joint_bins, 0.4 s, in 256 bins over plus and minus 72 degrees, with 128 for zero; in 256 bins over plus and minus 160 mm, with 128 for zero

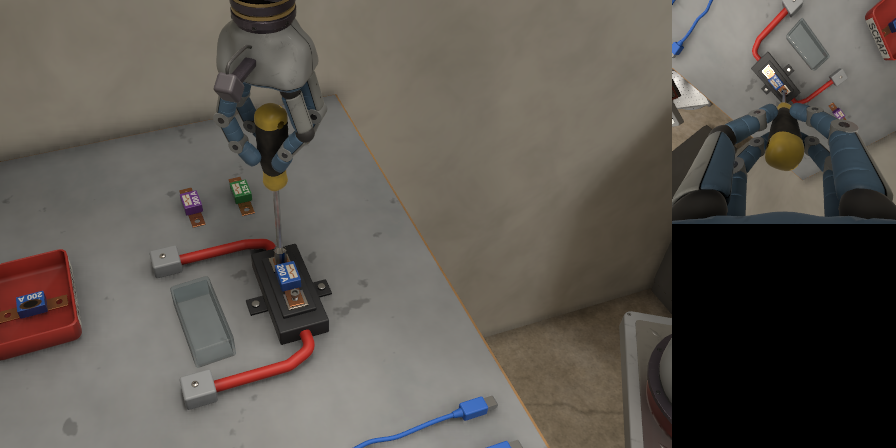R joints 2 17 89 0 74 4, 847 -21 217, 0 0 -100, 99 -11 0, 13, tips 18 -14 147, 18 15 147, -18 14 147, -18 -14 147. Torso joints 307. Base. Camera 643 572 715, 16 -69 -70, -97 -23 0

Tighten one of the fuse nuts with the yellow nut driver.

128 128 128 128 128 219 24 128 128 128 128 127 127 128 128 128 128 128 128 128 128 128 128
